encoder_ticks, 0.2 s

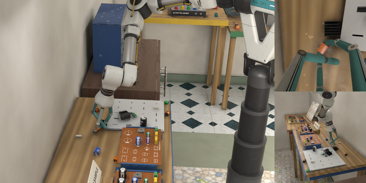R joints 65 62 -110 96 51 -61 -53, 502 -488 6, 9 -29 -95, -29 91 -31, 47, tips 0 46 164, 19 10 203, -19 9 203. Torso joints 522. Base. Camera 1498 844 1033, -61 -65 -45, -74 67 2
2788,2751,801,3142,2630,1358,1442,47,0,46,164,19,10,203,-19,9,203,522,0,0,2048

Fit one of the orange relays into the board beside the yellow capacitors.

2787,2750,801,3140,2629,1360,1442,32,0,47,164,15,10,202,-15,9,202,522,0,0,2048
